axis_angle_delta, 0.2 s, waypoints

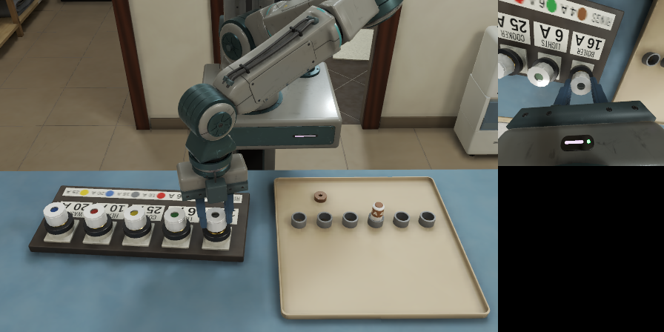R 525 -69 79, 0 0 -100, -22 98 0, 35. Base. Camera 1145 -11 710, -77 0 -64, 1 100 -1

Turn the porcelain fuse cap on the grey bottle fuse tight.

position: 0.0 -0.1 0.0; rotation: 0.00 0.00 -1.00 28.5; gripper: 0.0
